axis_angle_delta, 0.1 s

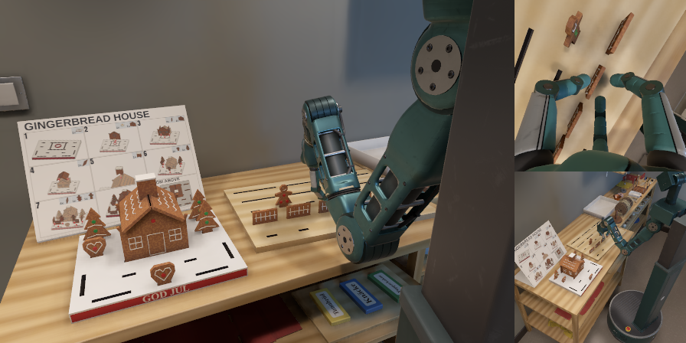R 493 57 78, 10 -33 -94, -95 -30 0, 34, tips 0 -25 153, 22 13 152, -22 13 152. Base. Camera -325 243 448, 93 0 -36, -1 -100 -2

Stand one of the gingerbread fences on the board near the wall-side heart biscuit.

position: 0.0 0.0 -0.4; gripper: 2.9; thumb: 0.0 0.4 0.0; index: -0.3 -0.2 0.0; middle: 0.2 -0.2 0.0
base: 0.0 0.0 0.0
